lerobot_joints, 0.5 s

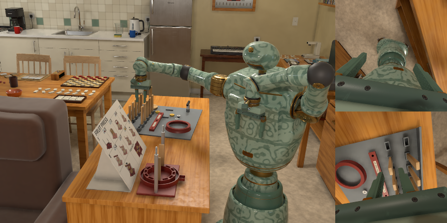R joints 107 108 -82 91 -138 129 -97, 283 -660 180, 1 0 -100, 55 -83 1, 34. L joints 147 24 -104 136 148 -79 121, 287 72 227, 0 0 -100, 0 -100 0, 110. Torso joints 248. Base. Camera 1534 828 832, -66 -67 -35, -72 70 2
{"right_j1.pos": 106.9, "right_j2.pos": 108.4, "right_j3.pos": -81.8, "right_j4.pos": 91.1, "right_j5.pos": -137.5, "right_j6.pos": 128.6, "right_j7.pos": -97.2, "right_grip.pos": 31, "left_j1.pos": 147.2, "left_j2.pos": 24.3, "left_j3.pos": -104.4, "left_j4.pos": 135.9, "left_j5.pos": 147.9, "left_j6.pos": -79.3, "left_j7.pos": 121.4, "left_grip.pos": 100, "t1.pos": 247.9, "forward.pos": 0.0, "left.pos": 0.0, "turn_left.pos": 0.0}

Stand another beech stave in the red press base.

{"right_j1.pos": 113.1, "right_j2.pos": 110.4, "right_j3.pos": -94.5, "right_j4.pos": 91.5, "right_j5.pos": -133.6, "right_j6.pos": 117.9, "right_j7.pos": -91.8, "right_grip.pos": 31, "left_j1.pos": 146.8, "left_j2.pos": 24.3, "left_j3.pos": -104.7, "left_j4.pos": 136.0, "left_j5.pos": 147.3, "left_j6.pos": -79.1, "left_j7.pos": 121.4, "left_grip.pos": 100, "t1.pos": 249.9, "forward.pos": 0.0, "left.pos": 0.0, "turn_left.pos": 0.0}
